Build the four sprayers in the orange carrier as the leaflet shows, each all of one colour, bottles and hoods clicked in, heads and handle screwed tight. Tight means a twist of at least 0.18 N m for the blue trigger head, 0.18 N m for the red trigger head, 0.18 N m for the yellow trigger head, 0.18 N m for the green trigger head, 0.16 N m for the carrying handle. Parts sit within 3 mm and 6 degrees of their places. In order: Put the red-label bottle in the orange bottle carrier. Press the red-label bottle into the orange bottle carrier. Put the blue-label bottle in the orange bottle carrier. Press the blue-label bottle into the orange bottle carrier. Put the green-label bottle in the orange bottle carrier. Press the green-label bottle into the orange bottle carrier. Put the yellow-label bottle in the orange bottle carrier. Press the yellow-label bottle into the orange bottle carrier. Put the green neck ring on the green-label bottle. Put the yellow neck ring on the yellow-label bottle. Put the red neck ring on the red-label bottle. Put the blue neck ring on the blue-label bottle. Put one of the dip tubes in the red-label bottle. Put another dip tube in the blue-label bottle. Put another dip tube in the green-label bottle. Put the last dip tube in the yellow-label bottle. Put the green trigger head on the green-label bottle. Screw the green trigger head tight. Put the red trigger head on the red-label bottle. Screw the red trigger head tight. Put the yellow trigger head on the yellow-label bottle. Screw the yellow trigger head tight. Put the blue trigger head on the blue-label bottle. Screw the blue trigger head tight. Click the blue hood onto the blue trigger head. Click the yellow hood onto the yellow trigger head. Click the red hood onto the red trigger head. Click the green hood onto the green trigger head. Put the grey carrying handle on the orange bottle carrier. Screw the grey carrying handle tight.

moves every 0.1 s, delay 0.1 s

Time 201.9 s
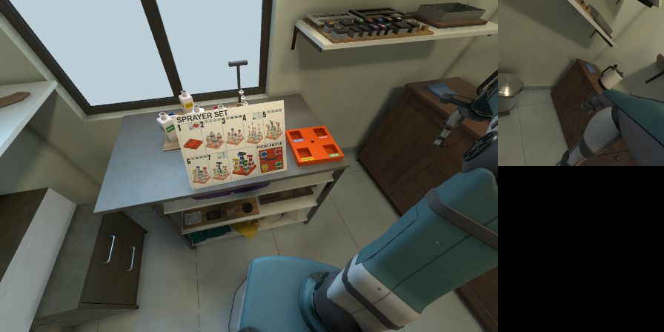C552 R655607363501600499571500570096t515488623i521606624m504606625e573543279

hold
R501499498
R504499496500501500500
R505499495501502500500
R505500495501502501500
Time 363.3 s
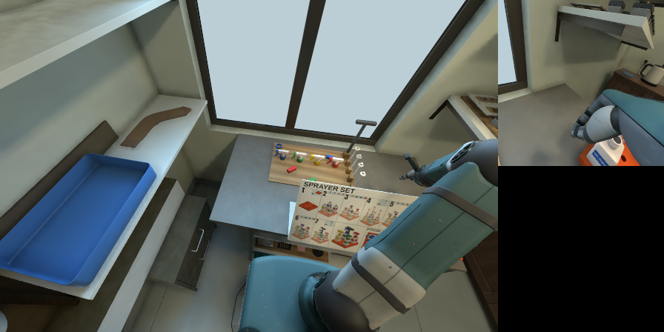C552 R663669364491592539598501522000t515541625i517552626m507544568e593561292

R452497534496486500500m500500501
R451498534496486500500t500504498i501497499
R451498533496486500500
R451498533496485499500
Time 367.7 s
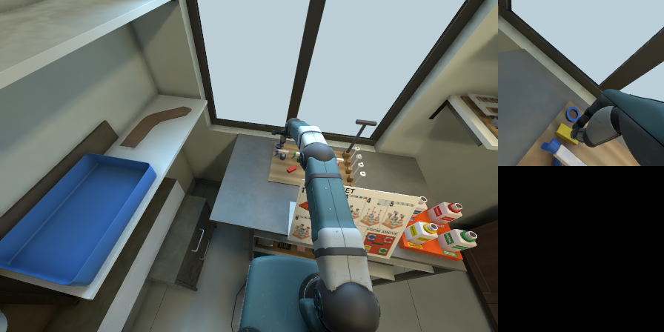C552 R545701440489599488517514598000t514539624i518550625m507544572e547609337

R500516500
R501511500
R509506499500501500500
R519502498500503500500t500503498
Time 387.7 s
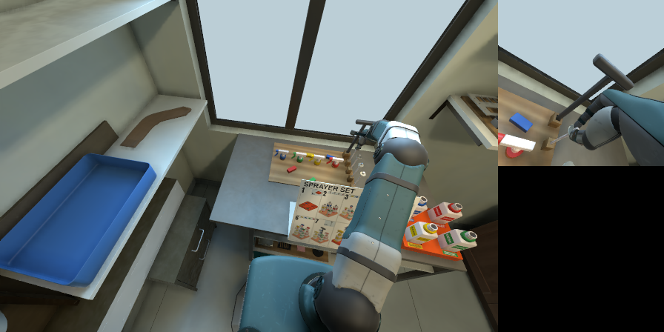C552 R638677416500600500551500586000t515536624i516556626m506543571e586587320

hold
R500499500m500500497
R500489500
R500477500
R500468500m500500497
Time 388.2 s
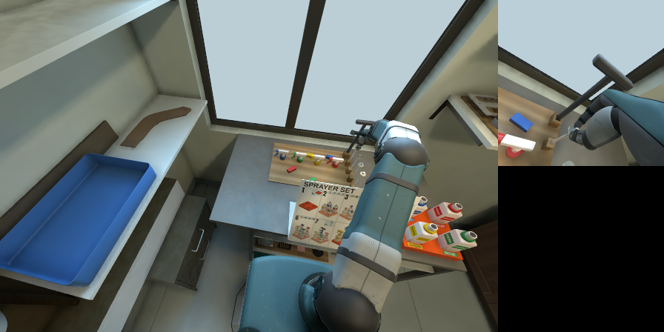C552 R638676415500600500551500586000t515536624i516556626m506544567e585586319

R500467498
R503471493500501500500
R507475484500502500500m500501498
R514476473500504500500
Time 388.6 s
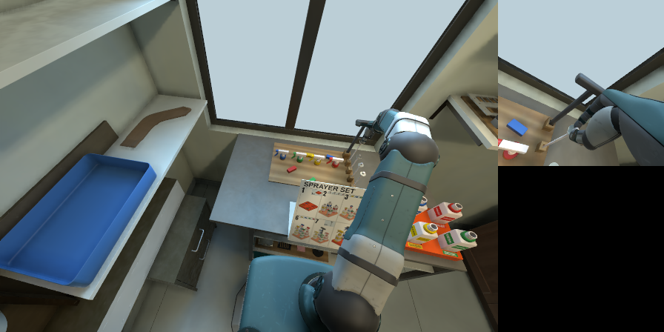C552 R639663414500600500552500585000t515535624i516556626m506544564e584579316

R519476463499506500500
R521476457499507500500
R523477455499507500500
R525478454499508500500
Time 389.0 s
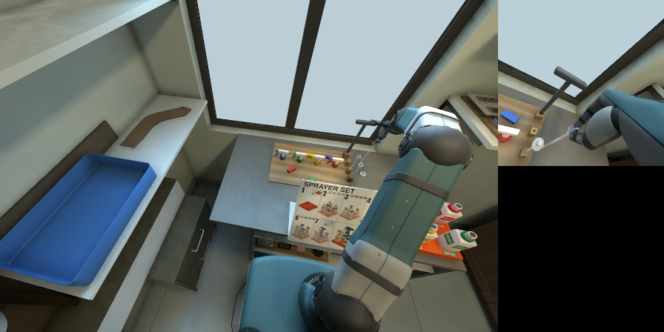C552 R645653400500600501558499581000t515535624i516556626m506545563e584567307

R527480454499508500500
R530483454500508500500
R531486455500509500500
R529490460499508500500
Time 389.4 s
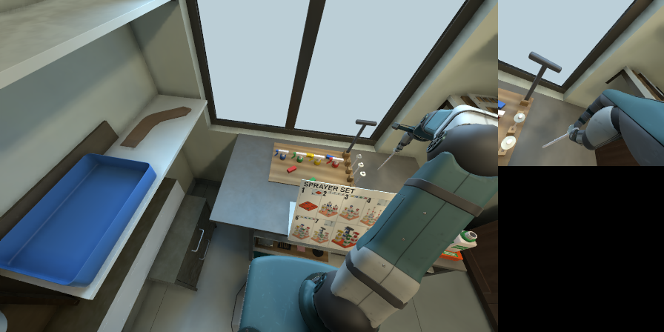C552 R656644381500600501567499574000t515535624i516556626m506545563e585558296

R525494467499506500500
R519497478499505500500
R514499485
R516500484500504500500
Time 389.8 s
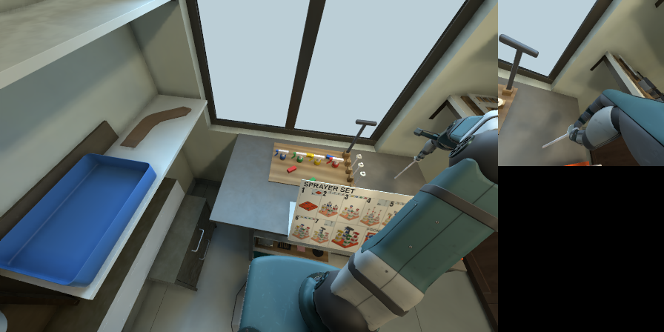C552 R666641368500600500574500567000t515535624i516556626m506545563e587555290

R521500478500505500500
R530498471500507500500
R538496466500508500500
R543494465500509500500
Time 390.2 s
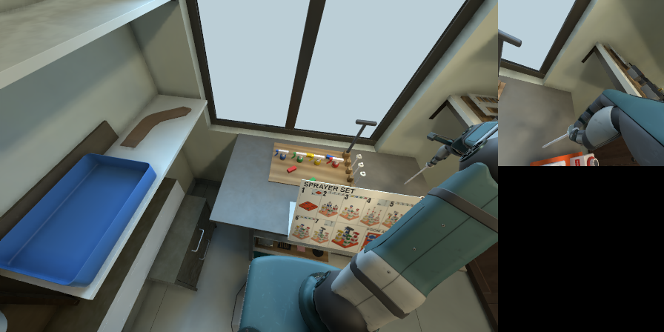C552 R675641359500600500579500562000t515535624i516556626m506545563e590556288

R545494466500509500500
R546493467500508500500
R547491469500508499500
R546490471500507499500
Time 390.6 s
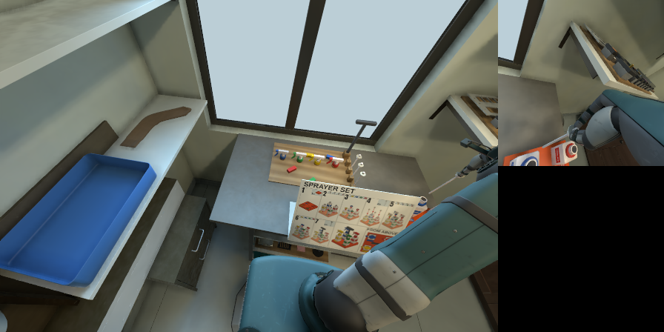C552 R693638346500600500586500551000t515535624i516556626m506545563e598560284

R543492473500506499500
R533498479500505500500
R521504487500503500500
R510504493
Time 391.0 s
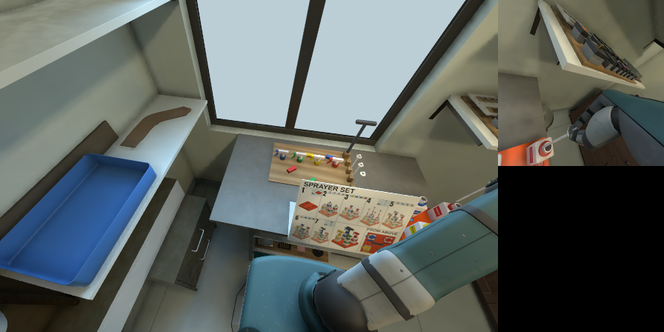C552 R710636335500600500590500543000t515535624i516556626m506545563e607569282

hold
hold
hold
R502509500
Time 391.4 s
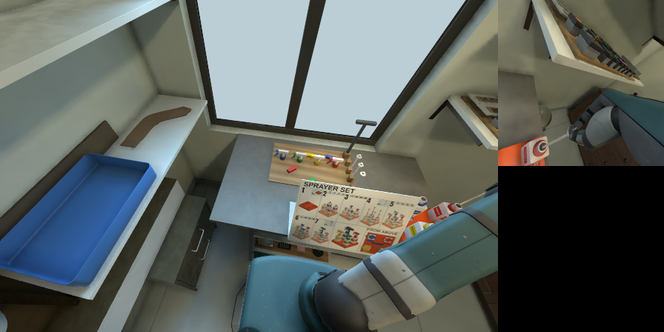C552 R713637334500600500591500542000t515535624i516556626m506545563e609570281

R504519500
R503530500500500499500
R501536500
R498540500500499498500
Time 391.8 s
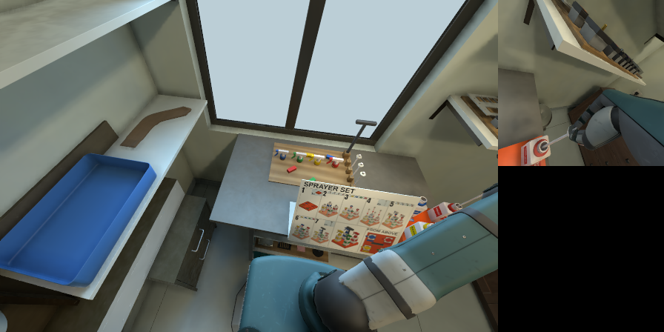C552 R714644333500600500591500542000t515535624i516556626m506545563e610573282

R497542501500498498500
R497542501500498498500
R497541501500499498500
R498533500500499498500
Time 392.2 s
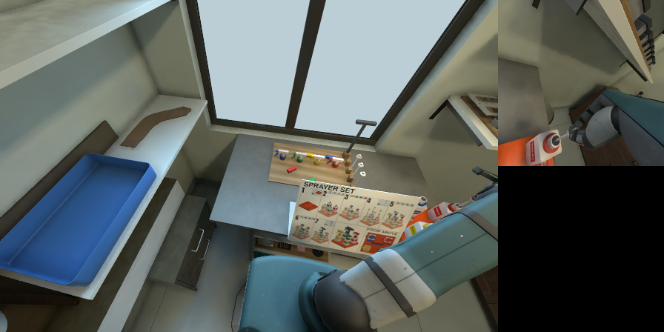C552 R713661334503600500590498544000t515535624i516556626m506545563e612577283

R499525500
R499518500
R499514500
R500508500
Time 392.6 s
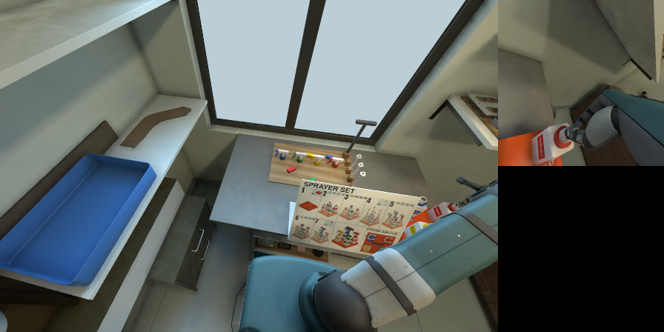C552 R713673334505600500589496545000t515535624i516556626m506545563e614582284

hold
hold
hold
Rt501509497i502490496m500500501
Rt501503498i501497498m500498503
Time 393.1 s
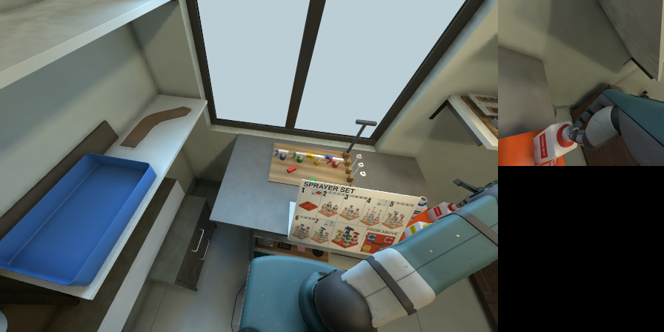C552 R713675334505600500589496545000t515535624i516556626m506545563e615583285

Rt500496500i499506500m500500506
Rt500494500i499509500m500499506
Rt500494501i499509501
Ri499505500m500500502
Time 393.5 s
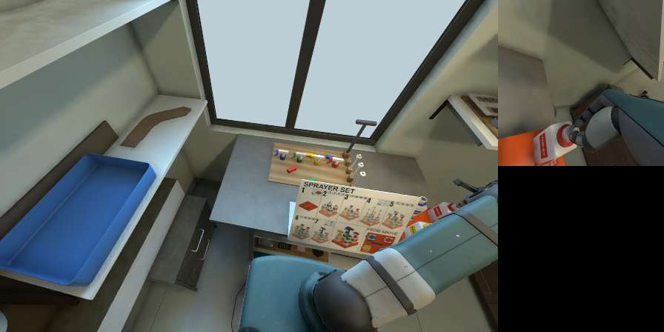C552 R713675334505600500589496545005t515532624i516560625m507544569e615583285

Rt500499500i499501500m500500502
Rm500500502
Rm500500502
Rm500500502
Rm500500502
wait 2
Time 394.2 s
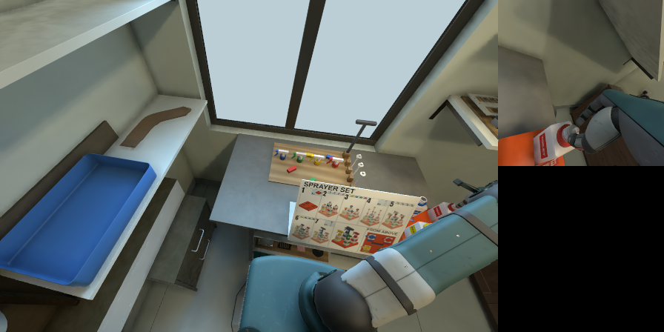C552 R713675334505600500589496545010t515530624i515564625m507543573e615583285

R497492502
R495485504500499500500t500498500i500502500
R493486506
R491492508500498501500
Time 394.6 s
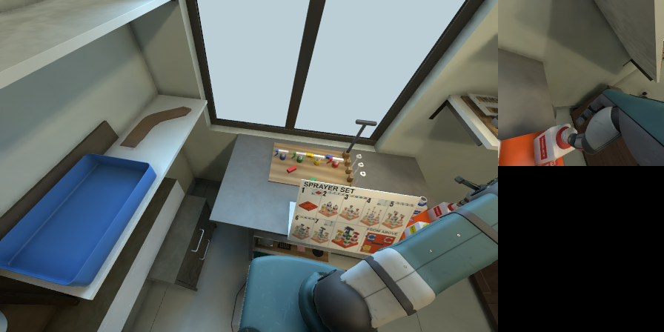C552 R711671335505600500589496545011t515529624i515565625m507543574e614581285

R486495513500497501500
R480494518500496500500
R471492526500495500500
R464491532500493501500
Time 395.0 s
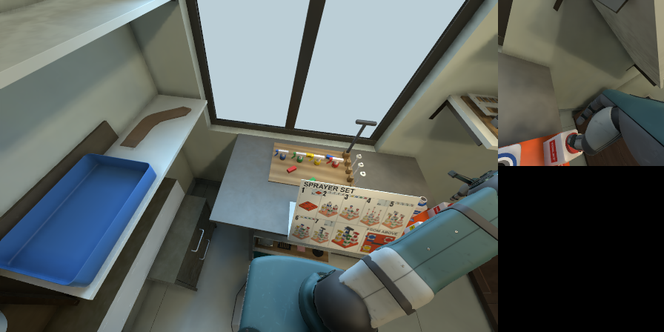C552 R704669341504600500587496549013t515528624i515566625m507543574e611577286

R460491536500492501500
R459492537500492501500
R459493537500492501500
R460494536500492501500
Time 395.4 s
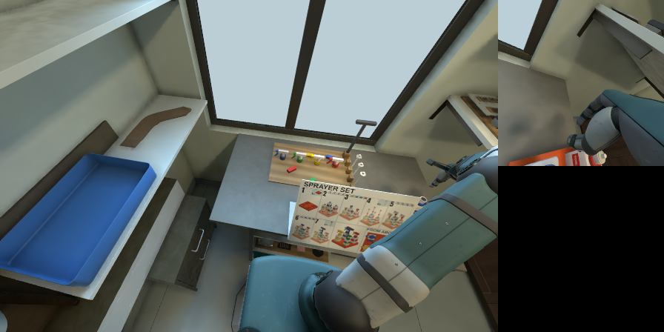C552 R688665355504600500581497559013t515528624i515566625m507543574e603570291

R466496531500493501500
R472498525500495501500
R478499520500496501500
R479500519500496501500
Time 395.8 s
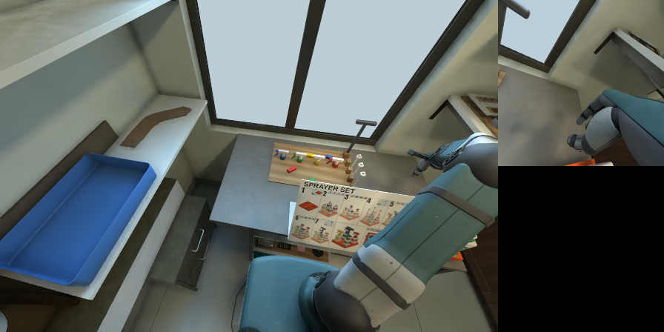C552 R675664367503600501575498566013t515528624i515566625m507543574e597567295

R473500524500495501500
R466501531500493501500
R461501535500492500500
R459501536500491500500
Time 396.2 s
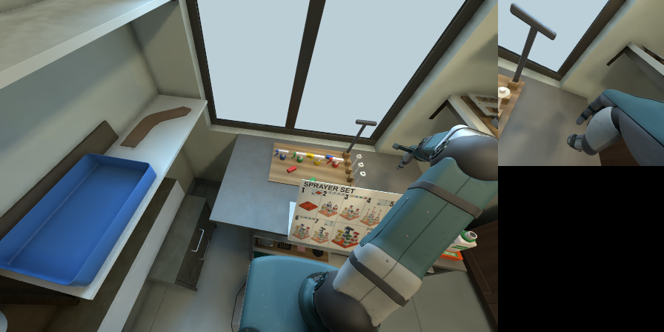C552 R663664378502600500569499572013t515528624i515566625m507543574e593566299

R458501537500491501500
R458502537500492501500
R460503536500492501500
R463504533500493501500
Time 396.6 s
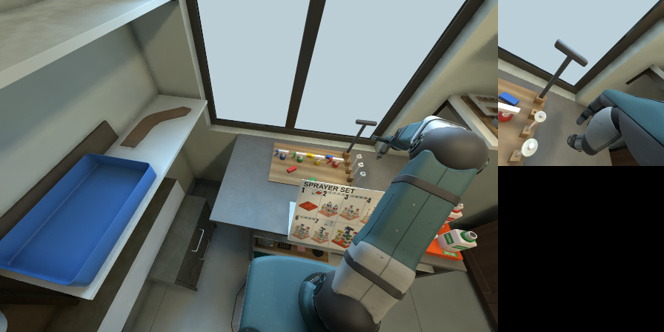C552 R646665393501600500560499580013t515528624i515566625m507543574e586567305

R472507525500495501500
R482510515500497500500
R492508507500498500500
hold
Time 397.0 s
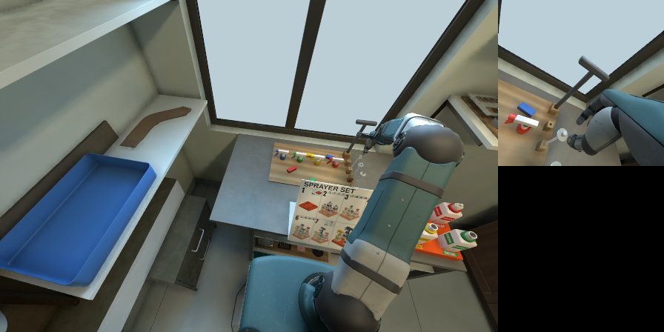C552 R636668402500600500554500584013t515528624i515566625m507543574e583570311

hold
R499500500
R499502500
R500511500
R500520500
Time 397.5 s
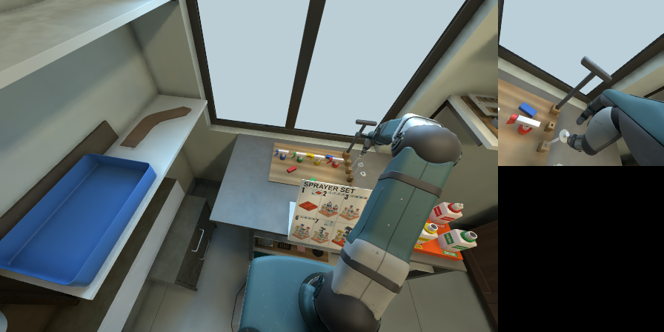C552 R636668402500600500554500584013t515528624i515566625m507543574e583571311

R500522500
R499517500
R499509500
hold
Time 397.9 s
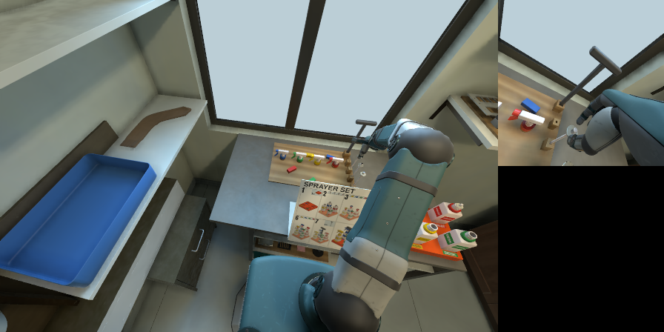C552 R635676402500600500554500584013t515528624i515566625m507543574e584575313

R500500500
Rt500505500i500495500
hold
Rt500505500i500495500
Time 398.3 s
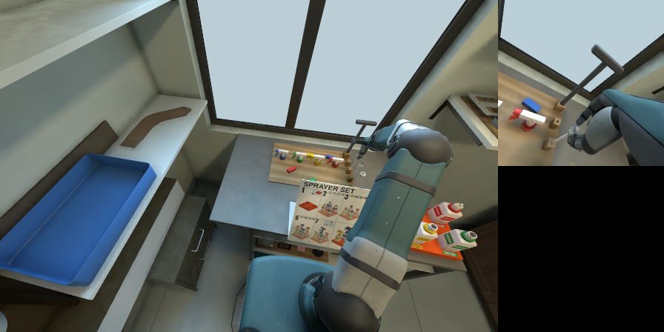C552 R635677402500600500553500584009t515530624i515564626m507543574e584575314

Rt500504500i501494500
Rt500504500i501494500
Rt500504500i501494500
Rt500504500i501494500
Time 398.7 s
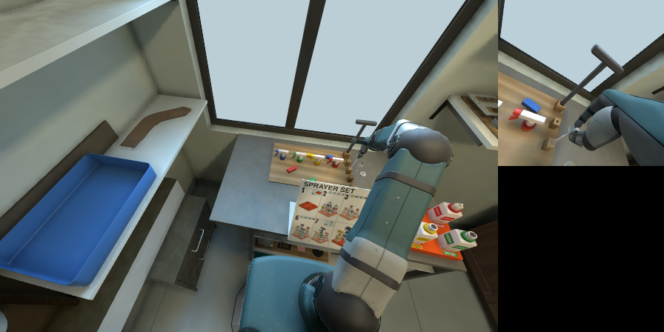C552 R635677402500600500554500584001t515534624i516557626m507543574e584575314

Rt500502499i500497499
Rt501505498i501494497m500500499
Rt501510497i502490496m500500497
Rt501511497i502489496
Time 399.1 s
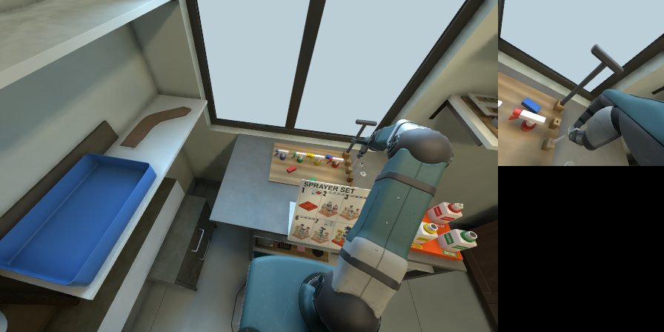C552 R635677402500600500554500584000t515535624i516556626m507543573e584575314

Rm500500497
Rm500500497
Rm500500497
Rm500500497
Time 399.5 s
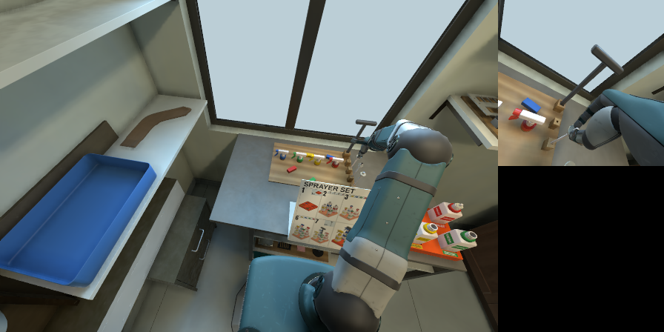C552 R635677402500600500553500584000t515535624i516556626m507544569e584575314

R500499500
R500489500m500500497
R500477500
R500469500m500500497
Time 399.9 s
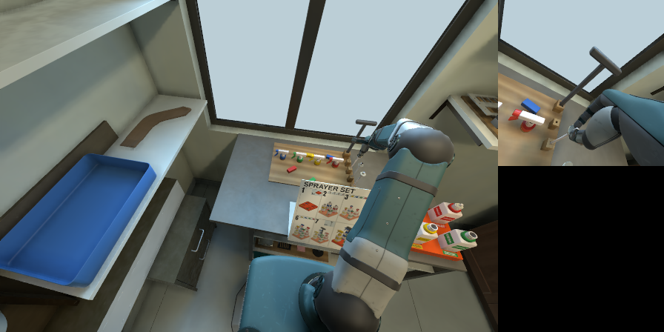C552 R635674402500600500553500584000t515536624i516556626m507544566e584574313

R501468499
R503472497500501500500
R505477494m500501499
R506484491500502500500
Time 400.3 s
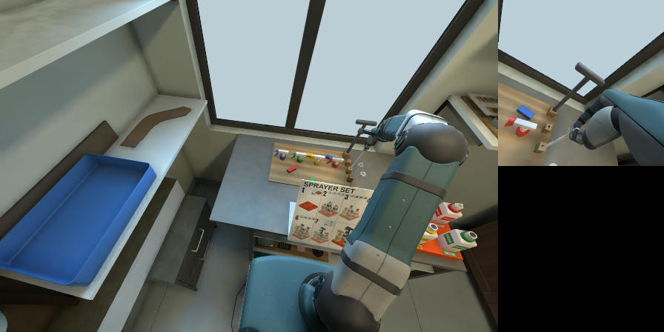C552 R636662401500600500554500584000t515536624i516555625m507544564e582568310

R508487489500502500500
R514483482499503500500
R520476474499505500500
R525472467500507500500
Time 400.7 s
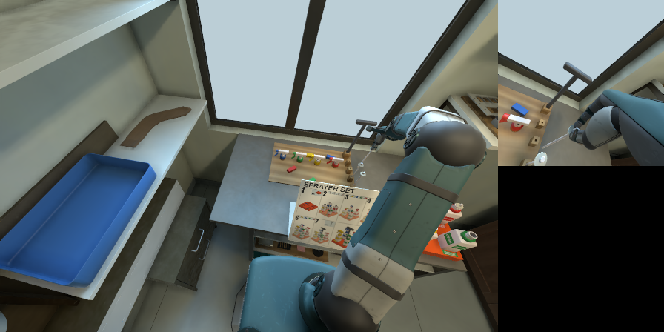C552 R641655395500600500557500582000t515536624i517555625m507545563e582564305

R528472463500508500500
R530475461500508500500
R529480462499508500500
R524488469499506500500
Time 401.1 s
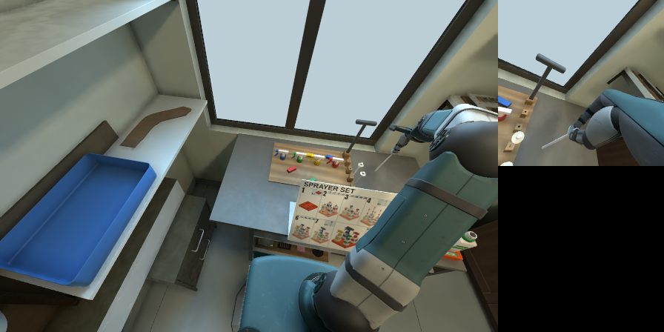C552 R652644380500600501566499575000t515536624i517555625m507545563e582556296

R518494477499505500500
R514498483500504500500
R512499484500503500500
R517499477499505500500
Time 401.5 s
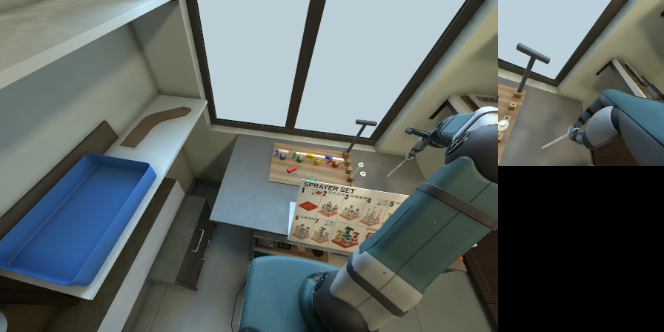C552 R659641371500600500571500570000t515536624i517555625m507545563e583554291

R525497468499507500500
R530493460500509500500
R532490457500509499500
R532488458500509499500
